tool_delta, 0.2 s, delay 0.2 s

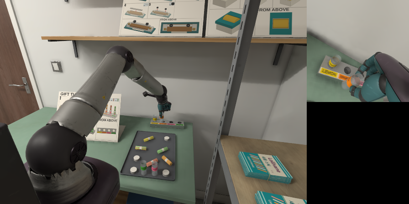R 61 497 925, -1 100 0, 33 1 95, 11, tips 15 29 124, 15 67 125, 6 44 67, -10 41 59, -21 40 53. Base. Camera 612, 0 40 92, 100 -1 0

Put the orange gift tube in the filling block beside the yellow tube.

R505557517500499500489t500506498i500494498m500500500r500500500l500500500 B500500500
